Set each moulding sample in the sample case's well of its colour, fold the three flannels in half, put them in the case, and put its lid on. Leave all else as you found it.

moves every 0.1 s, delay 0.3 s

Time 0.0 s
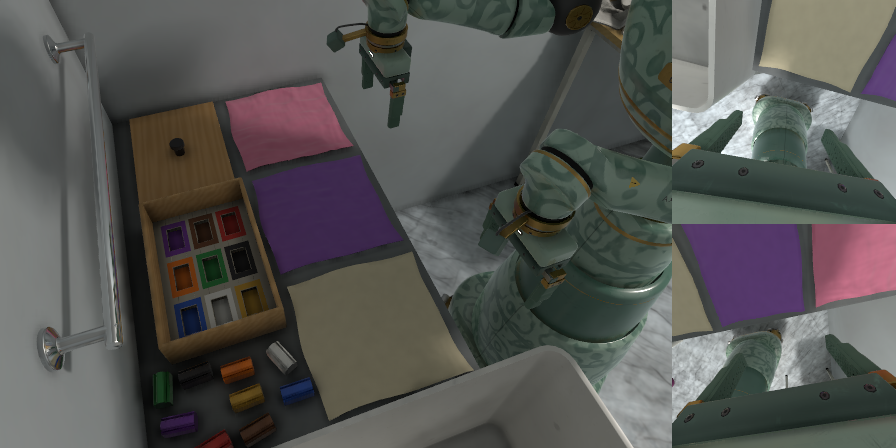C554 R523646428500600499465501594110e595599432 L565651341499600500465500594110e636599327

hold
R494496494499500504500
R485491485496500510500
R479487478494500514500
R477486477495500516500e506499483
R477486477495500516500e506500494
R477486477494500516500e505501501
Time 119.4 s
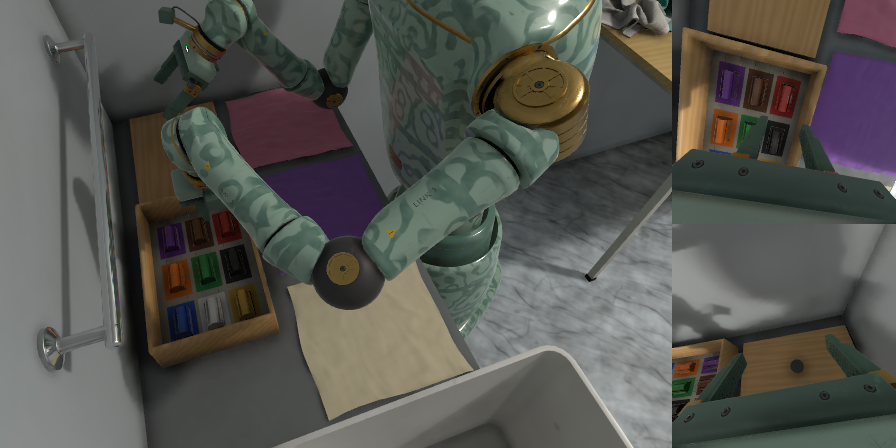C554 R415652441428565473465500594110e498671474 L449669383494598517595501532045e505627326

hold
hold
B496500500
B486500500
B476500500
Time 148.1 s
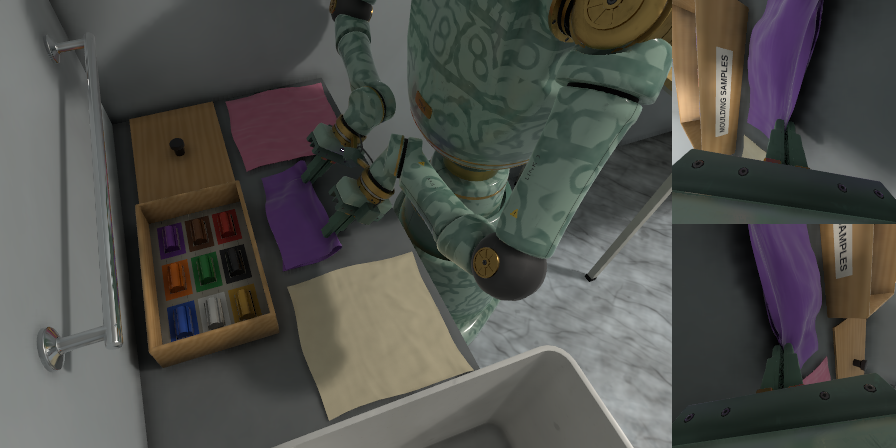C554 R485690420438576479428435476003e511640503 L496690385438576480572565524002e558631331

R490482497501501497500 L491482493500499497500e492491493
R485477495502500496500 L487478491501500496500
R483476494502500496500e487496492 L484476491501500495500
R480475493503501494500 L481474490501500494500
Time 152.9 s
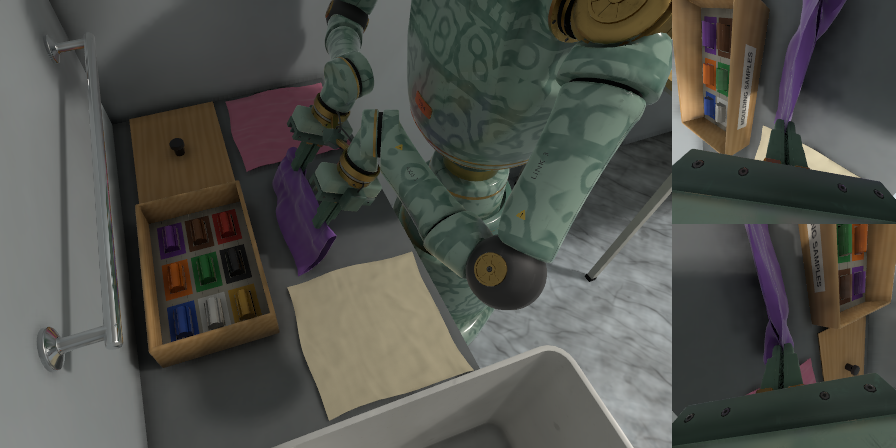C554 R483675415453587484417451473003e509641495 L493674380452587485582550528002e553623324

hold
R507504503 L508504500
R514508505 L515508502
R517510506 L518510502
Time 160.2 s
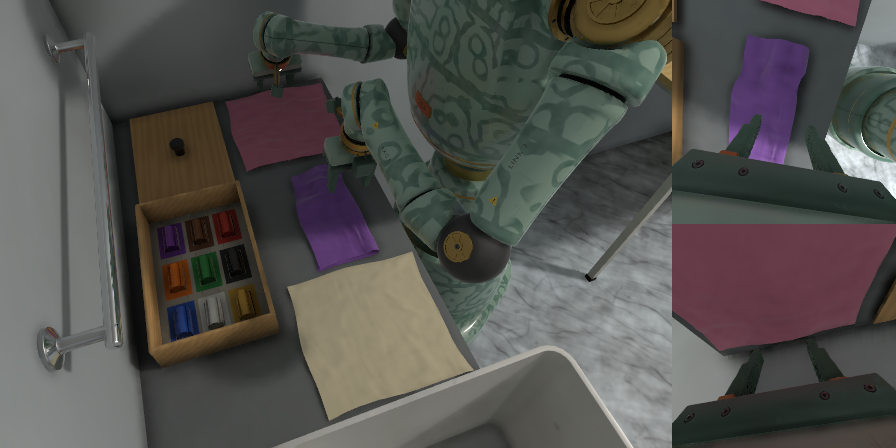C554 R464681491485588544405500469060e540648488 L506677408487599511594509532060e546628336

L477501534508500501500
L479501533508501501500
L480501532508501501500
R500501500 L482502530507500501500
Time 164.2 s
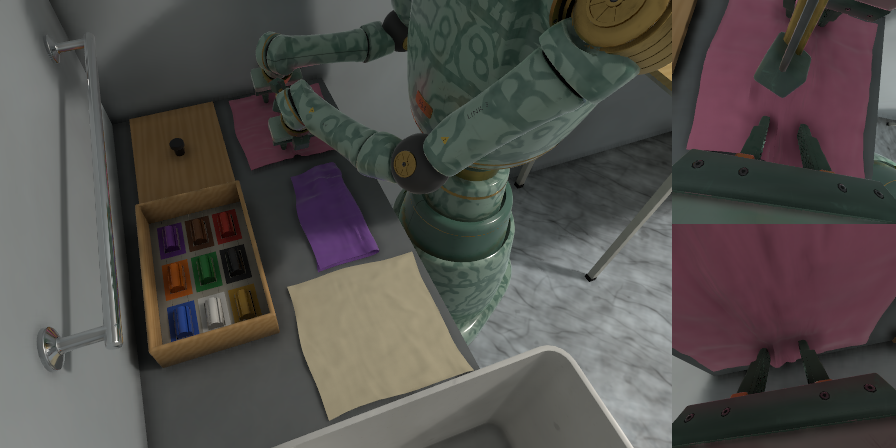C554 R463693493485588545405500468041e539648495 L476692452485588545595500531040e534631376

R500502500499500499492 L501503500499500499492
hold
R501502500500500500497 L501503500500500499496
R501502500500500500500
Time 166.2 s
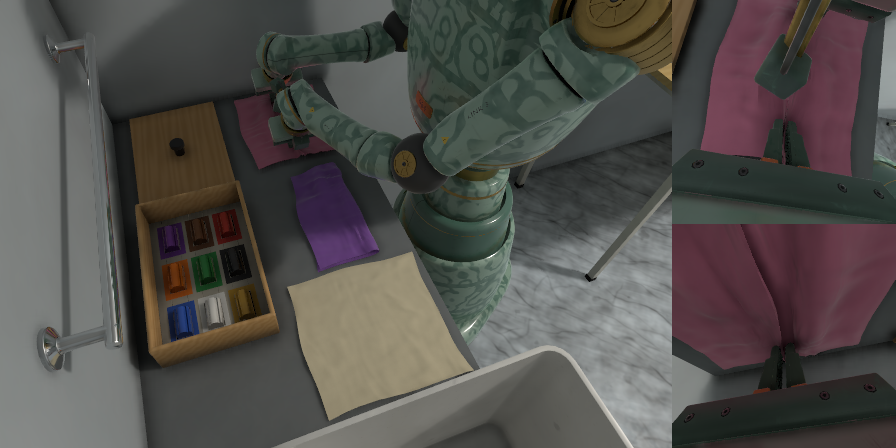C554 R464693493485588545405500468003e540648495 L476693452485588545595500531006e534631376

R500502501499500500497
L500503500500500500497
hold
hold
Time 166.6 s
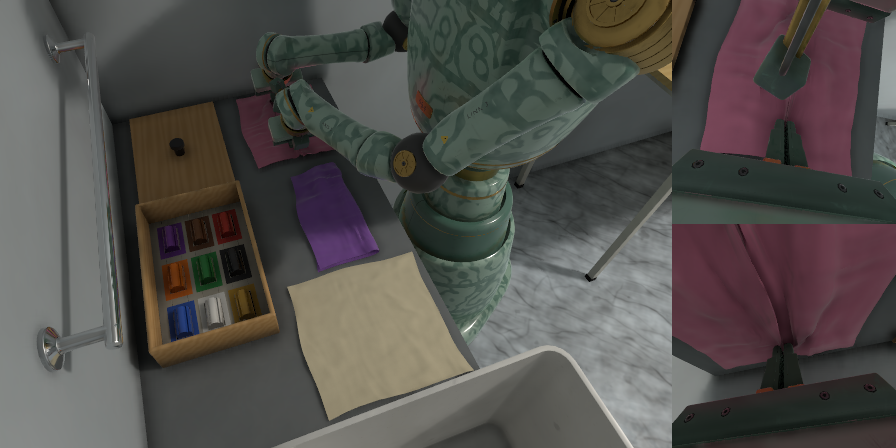C554 R464693493485588545405500468002e539648494 L477693452485588545595500531002e534630376

R499494500 L500495498499500500500
R499486500499500501500 L500487497499500502500
R498480499499500503500 L499480496498500503500
R498477497499500505500 L499477494498500504500
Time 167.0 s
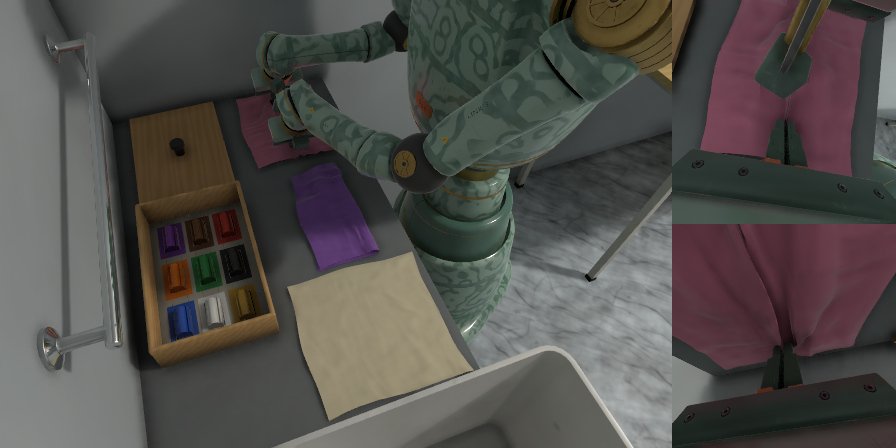C554 R464693493485588544405500468002e540648495 L477692452485588545595500531002e534630376

R494472494499500508500 L494473491497500507500
R488469491498500510500 L489469489497500510500
R483469489497500512500 L484468487496500512500
R480470488496501513500 L480471486495500512500
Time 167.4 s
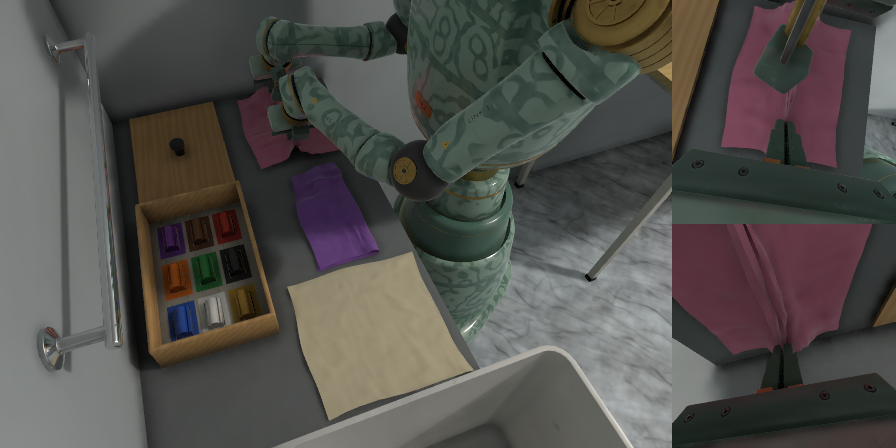C554 R462684491480589542405493468002e541648492 L476684450480588543595506531002e534630372

R478475489496501512500 L479476487495500511500
R478480490497500510500 L478480488496500510500
R477484491498500509500 L478484489497500509500
R477486491498500508500 L477487489498500508500
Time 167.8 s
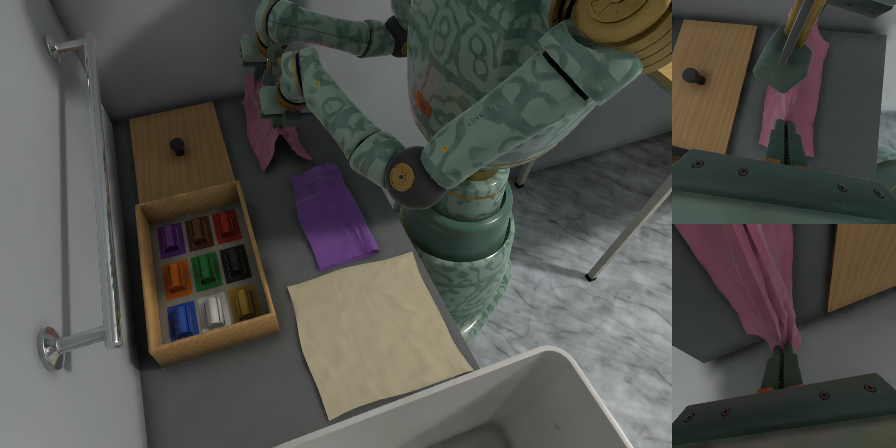C554 R455671486465586537408476470002e539648490 L468670445465586538592524530002e531628367

R476490491498500507500 L476490489498499507500
R477493492499500506500 L477493490497499506500
R485496495500500504500 L486497494
R494498499500500502500
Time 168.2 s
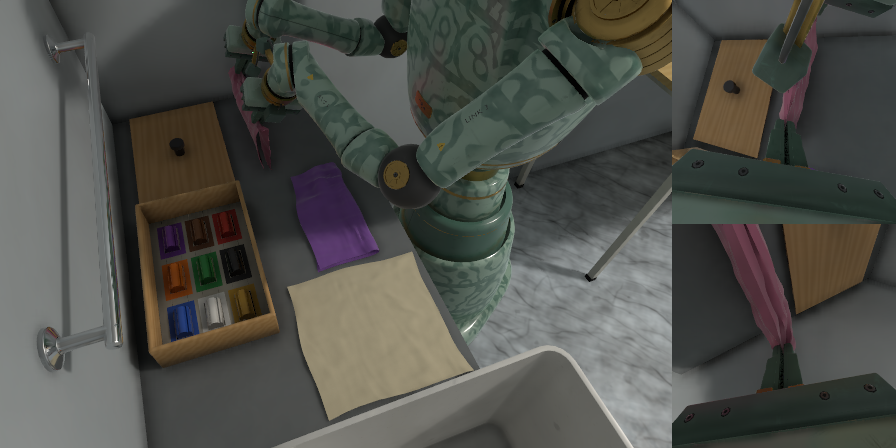C554 R445664482455583534411464471002e533648489 L459664441455582535588536529002e528625364

hold
hold
hold
hold
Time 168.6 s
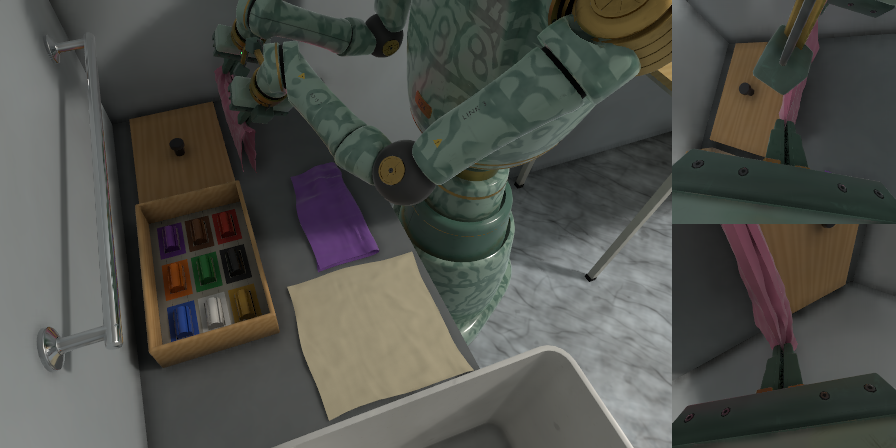C554 R440663480452581533413460471002e528647488 L454663438451581533587541529002e526623364

hold
hold
hold
hold
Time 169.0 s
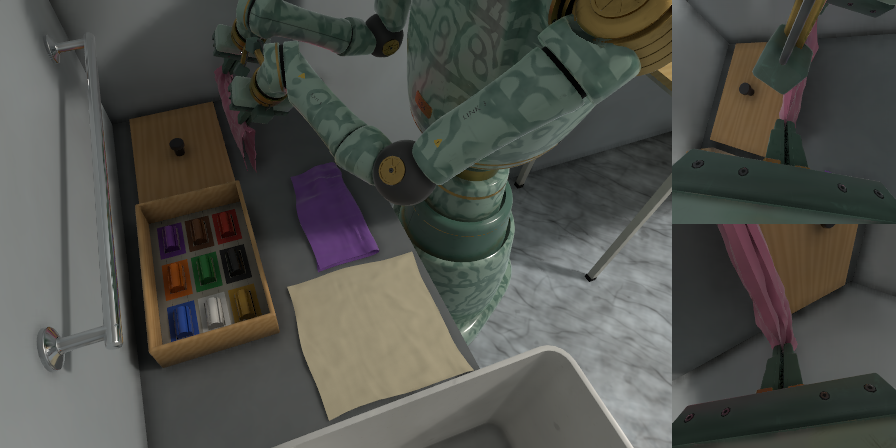C554 R440663480451581533413460471002e528647489 L454663438451581533587541529002e526623364

hold
hold
hold
hold
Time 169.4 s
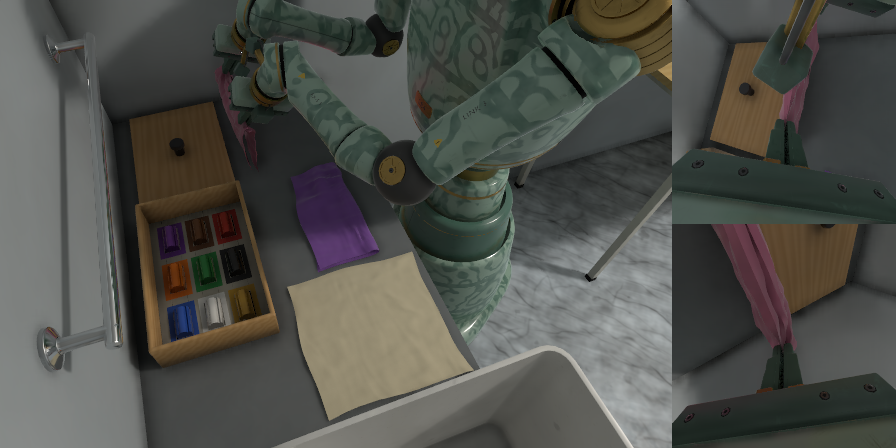C554 R440663480451581533413460471002e528647489 L454663438451581533587541529002e526623364

hold
hold
hold
hold
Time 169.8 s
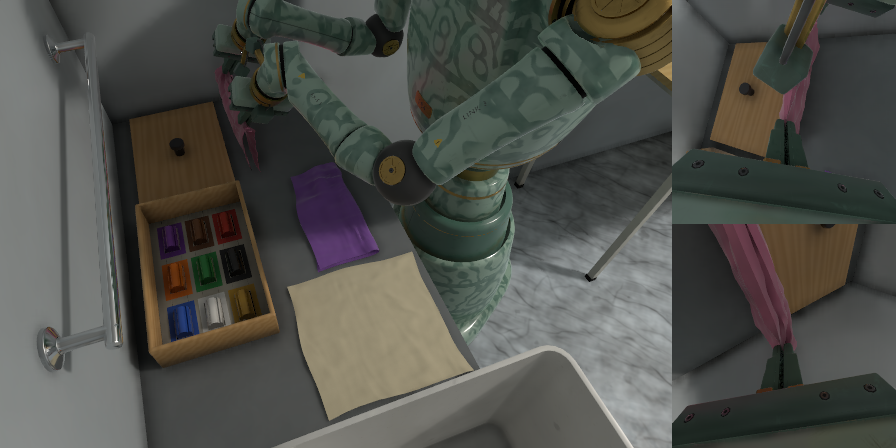C554 R440663480451581533413460471002e528647489 L454663438451581533587541529002e526623364

hold
hold
hold
R499505500500500501500 L499505498500500501500
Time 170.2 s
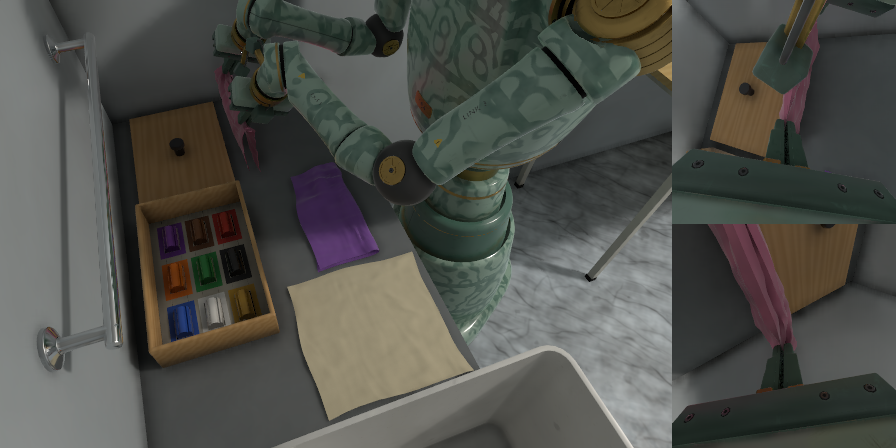C554 R440663480451581533413460471002e528647489 L454663438451581533587541529002e526623364

R497509499 L498509497
R497510499500500502500 L498511497499500501500
R499510500 L499510498499500501500
R502510501 L502510499
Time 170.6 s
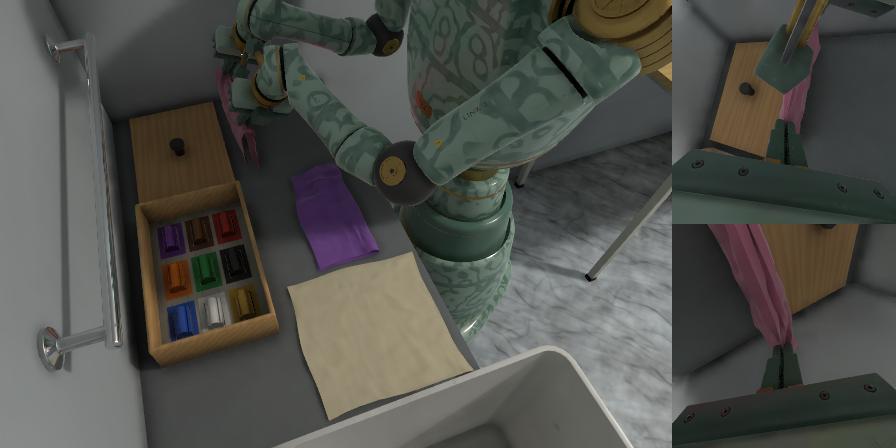C554 R440664479451581533413459471002e528647489 L453664438451580533586541529002e527623364

R504510502500501501500 L505510500499500501500
R506509502500501502500e507500512 L508510500
R509509503500500502500 L510509501500500501500
R513508505500500502500 L514508503499500502500
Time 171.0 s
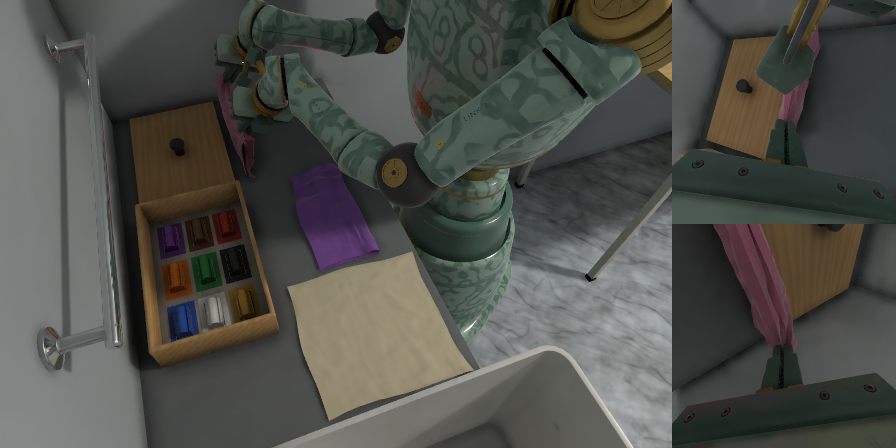C554 R440669479450580532414458472002e530647492 L453669438449580533586543528002e528625364

R517506506499500503500 L518508504499500503500
R521506507499500504500 L521507505499500503500
R523507508499500504500 L524507506498500503500
R522509508500500504500 L524510506498500504500
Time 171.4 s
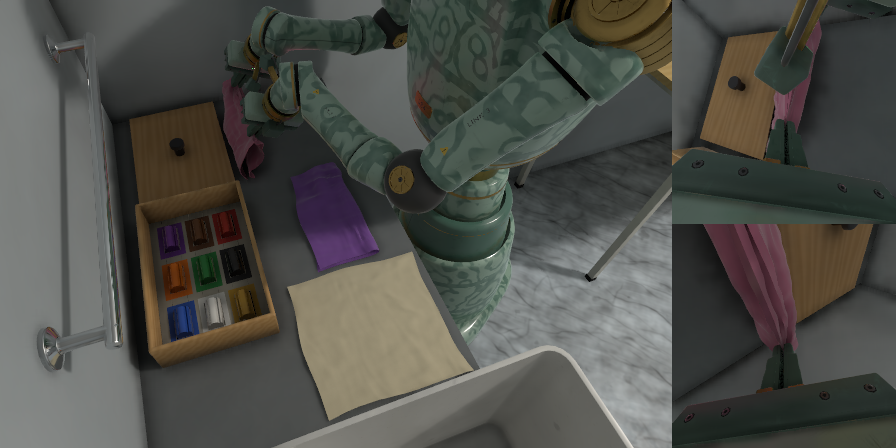C554 R444672480448579532415455472002e533647496 L458672439448579532585545528002e531627364

R522511507499501504500 L522512505498500504500
R521514507499501503500 L521514505499500503500
R519515507500500503500 L520515505499500503500
R517515507500500503500 L519516505e512508502
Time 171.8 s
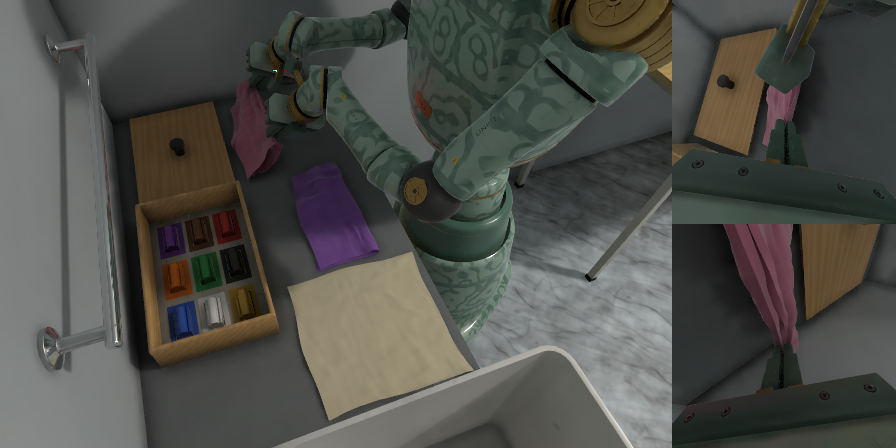C554 R454675483443577530418450472002e544646504 L467675441443576531582550527002e537632363

R516516506 L517516505499499502500e510507502
R515515506500500501500 L515516504e510507503
R514514506500500501500 L514514503499500501500
R512512505 L513512503
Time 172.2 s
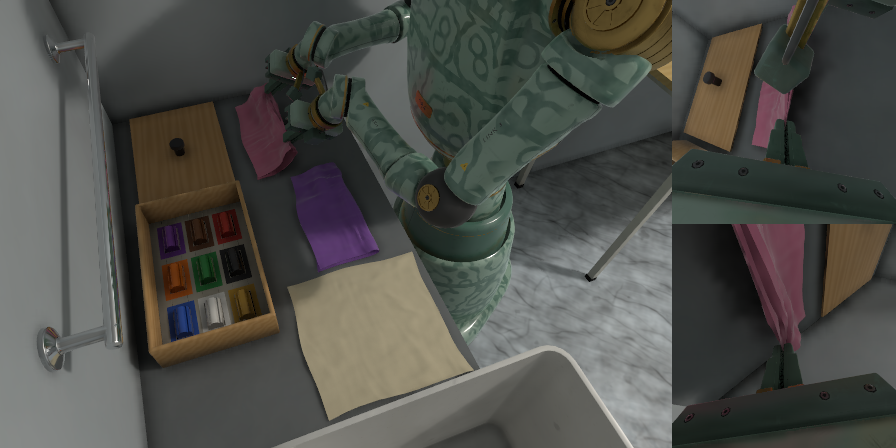C554 R462682485440575529420446473002e553643511 L475681444441574530580553527002e543636364

R510509505 L511510503
R509507505 L509508503
R507506504 L508506503
R505504503 L505503501
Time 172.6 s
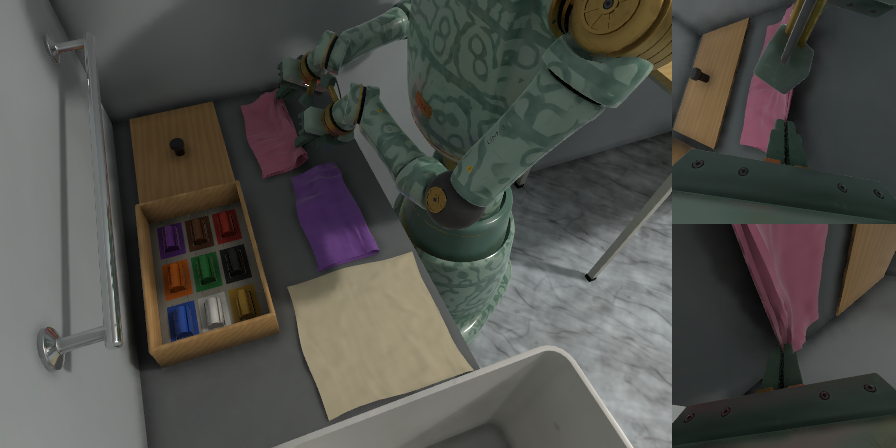C554 R468688487440574529420446473002e558641516 L481687446439574530579555527002e548639365

hold
L501501499
hold
R500500501500500500510 L501501500500500499510
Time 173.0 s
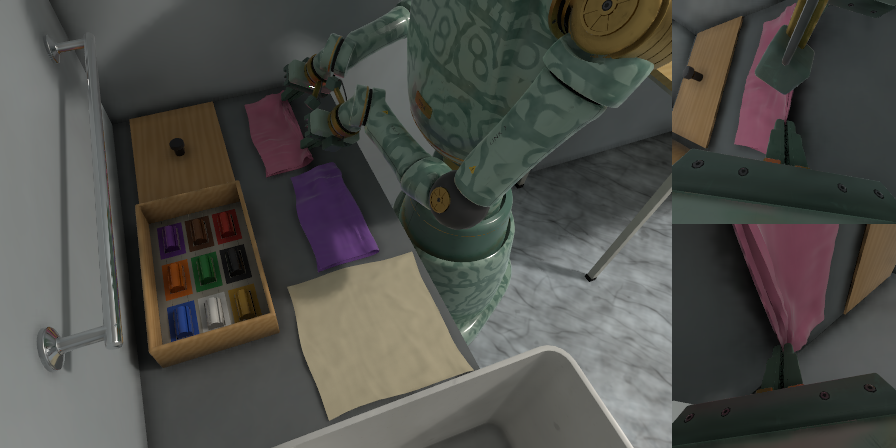C554 R470689488440574529420446473002e560640517 L483689447439574530579555526002e549640366

R501500502501500498500 L502500500500500498500
R503500502502500496511 L503500501501500496509
R504500501502500495500 L505500502502500495500
R505500501502500494507 L506499503502500494507
R506500502502501494500 L507500503502500493500
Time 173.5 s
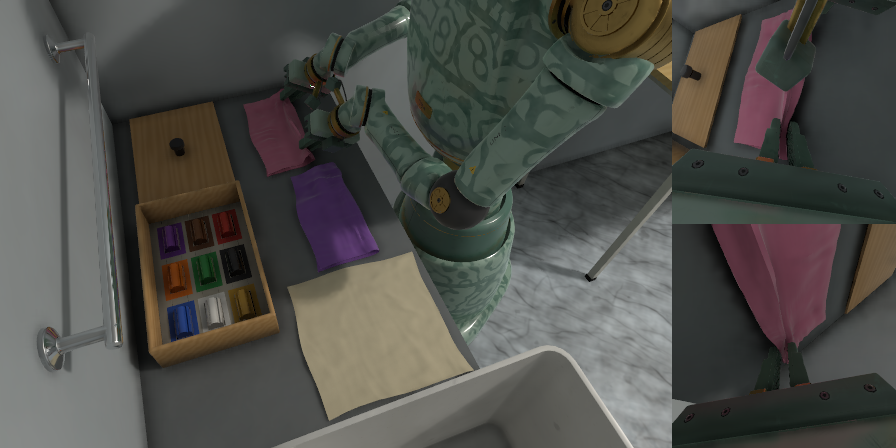C554 R470689488441575529420447473012e560640517 L484689446440575530580553527012e549640366

R508500503502500493505 L507500503502500493505
R509499503503500492500 L508500503503500492500
R510499504503500492503 L509499503503500492504
R510499504503500492500 L510499503502500492500
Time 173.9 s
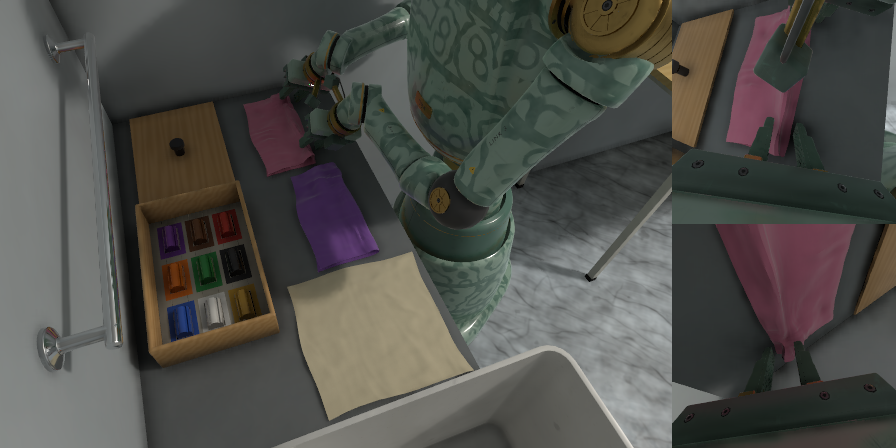C554 R473690489448579532415456472034e560641514 L486689448448579532585544528033e549640366

R510499503502500492503 L511498504502500492500
R508497503502501493500 L509497504503500492500
R507494502503500493505 L507495503503500493507
R505489499503500493500 L504489499502500493500
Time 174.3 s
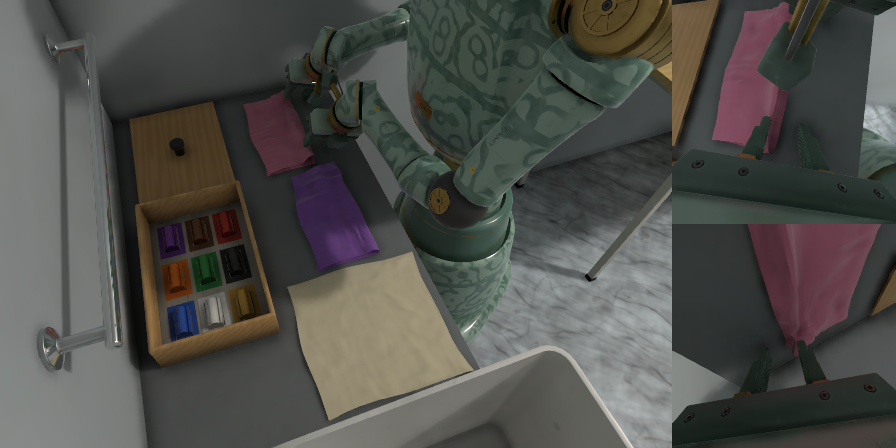C554 R477689491458584535410468470040e561642511 L490689449458584535590533530037e549640366

R502482496503501493505 L502482495502500493505
R499473491503501493500 L499473490502500493500e489493488
R498468488502500494500 L498468488502500494500e488491487
R498478491 L499478492
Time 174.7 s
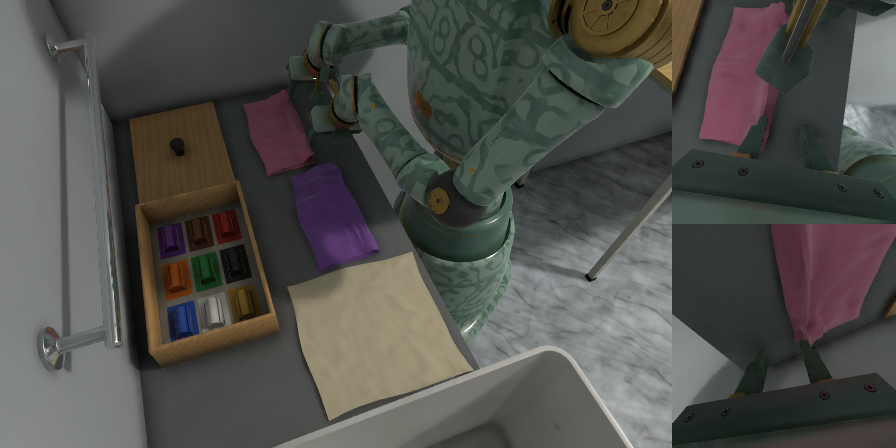C554 R480687491466586538408477469045e561643506 L493686450466586538592523531044e548639366

R499493498501500499500
R500500501
R500500500
L500499496500500499500
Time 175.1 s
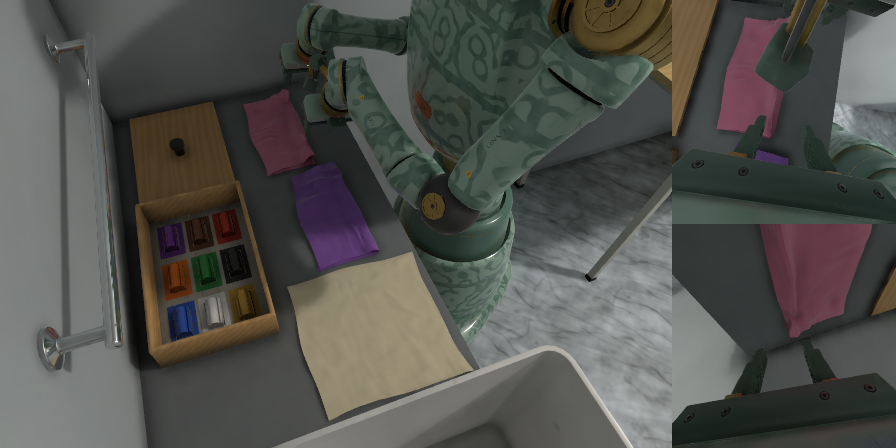C554 R479676487473588540406486468050e558646493 L493676445473587541594514531049e544637362

L502496479497500498500
L503494460494499496503
L505494450493499495500
L506495448492499495500
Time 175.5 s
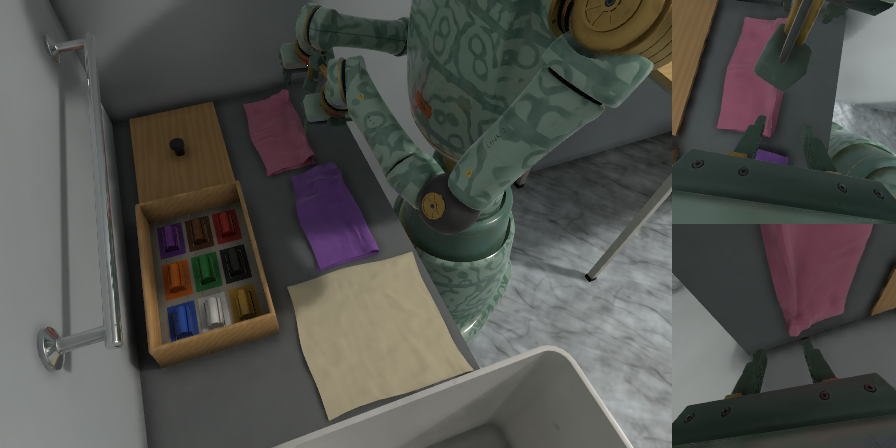C554 R479676487473587541406486468050e558646492 L493675445474588540594514531049e544637361

L506495449492499495500
L507496450491499495500
L508497449491500494500
L509497449491499494500
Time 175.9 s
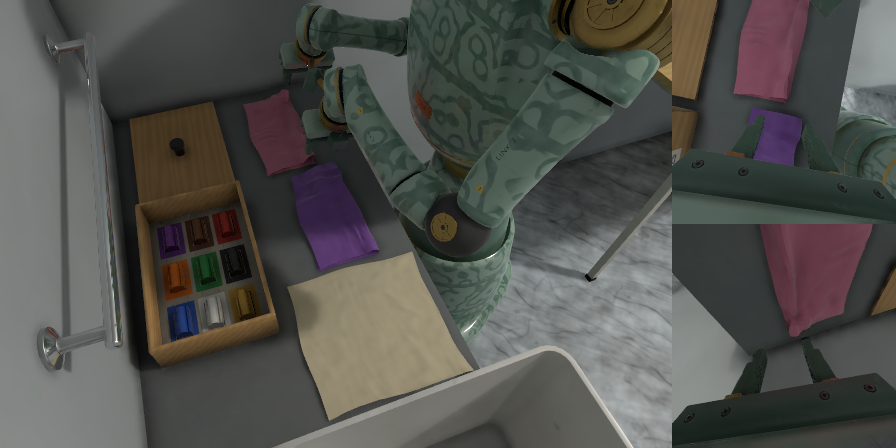C554 R479676487473587541406486468050e558646492 L494673425479593531594511532052e545633348

L510498449491499495503
L511499450491500495500
L513499450490500495500
L514499450490499495500e513486476
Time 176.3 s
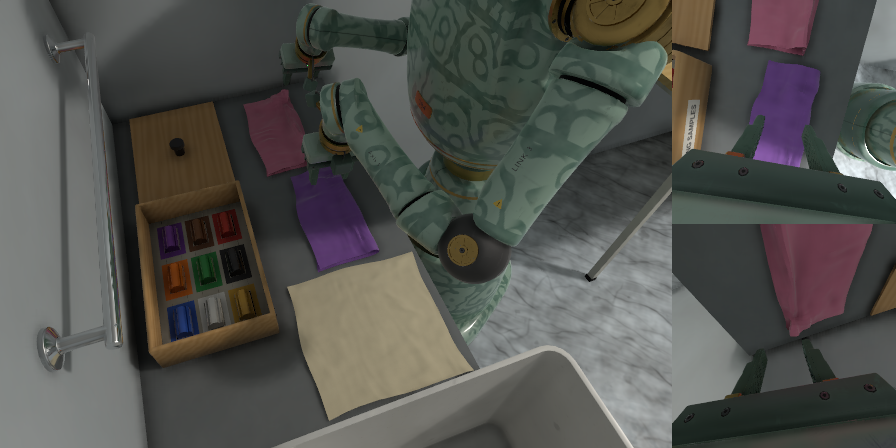C554 R479676487473587541406486468050e558646492 L498672404486597519595508532052e547628334

L515501450490499494500e515487477
L516502448489499494505e515485478
L517503447488500494500e516484479
L518503447488500494500e517485480
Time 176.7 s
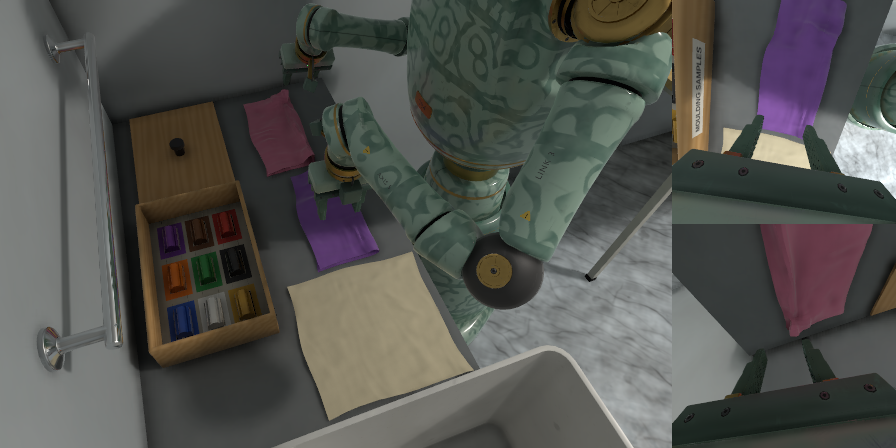C554 R479676487473587541406486468050e558646492 L503671382492600505595506531055e552621322

L518504447488500494500e518486482
L518505448488500494503
L517505450488500495500
L516506453489499495500
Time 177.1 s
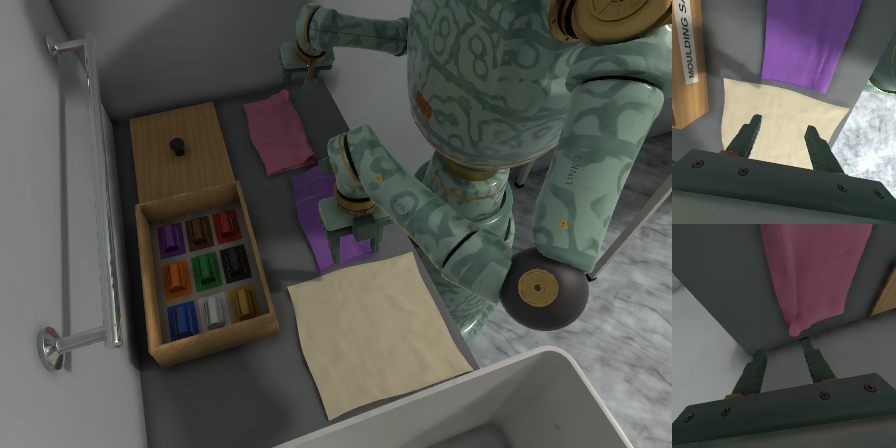C554 R479676487473587541406486468050e558646492 L510672359501599489595503531060e560615313

L515506458491499496500
L514507462492500497500
L513509466493500497500
L512511470494500498500
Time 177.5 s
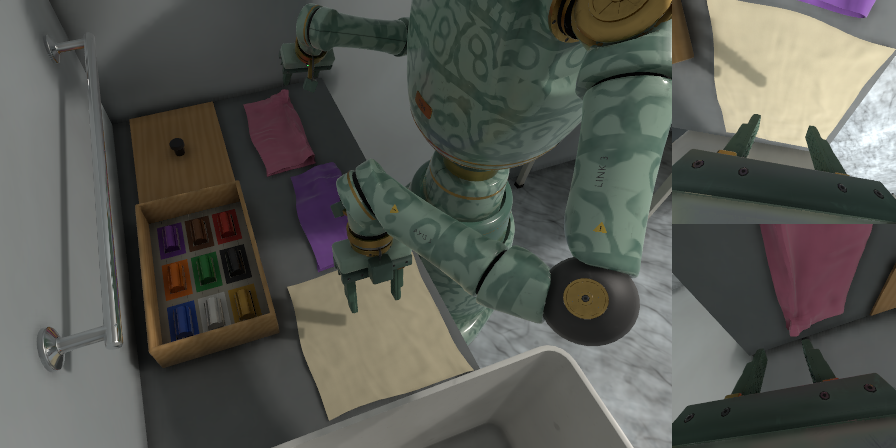C554 R479676487473587541406486468050e558646492 L517675337509596472595501532063e567609307

L511514473494500498500
L509515477495500499500
L505509487
L502502496
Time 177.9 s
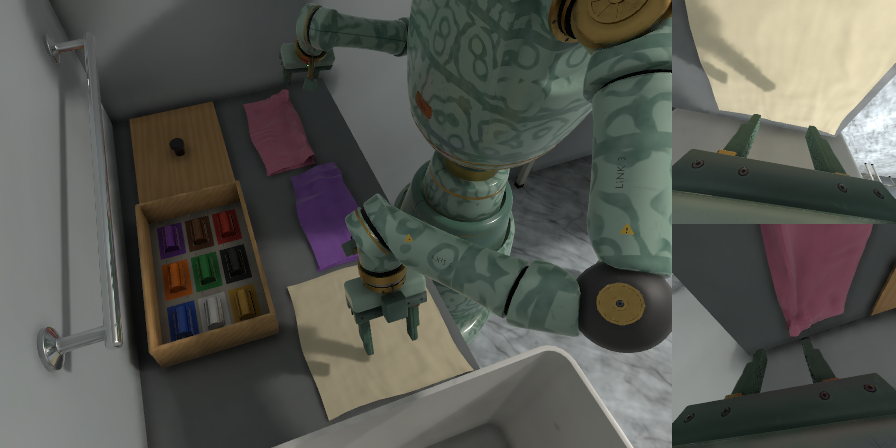C554 R479676487473587541406486468050e558646492 L523679322513592463595500532063e574607304

hold
hold
hold
R498501493498500500500e497500501
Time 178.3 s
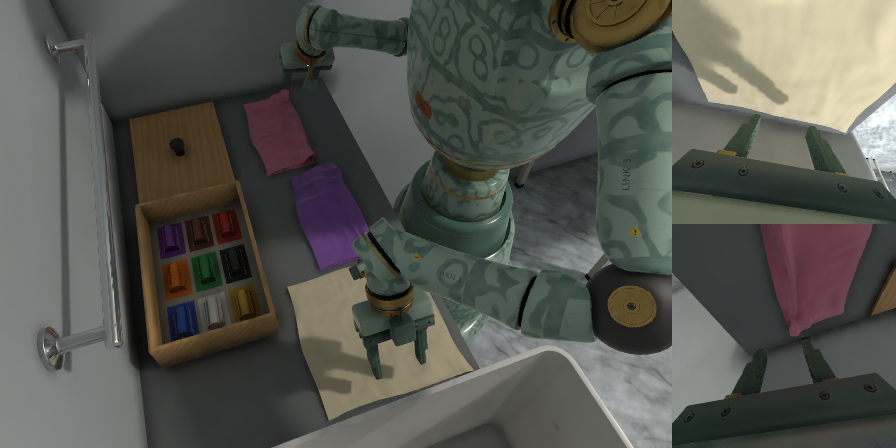C554 R479676487473587541406486468050e558646492 L526683316514590459595500532063e576607304

R494505477493498501500e492502498
R488508453487496502500e487503492
R484510427481495503500e480504486
R485507403475493503500e473504482
R491502384471491501500e467503478
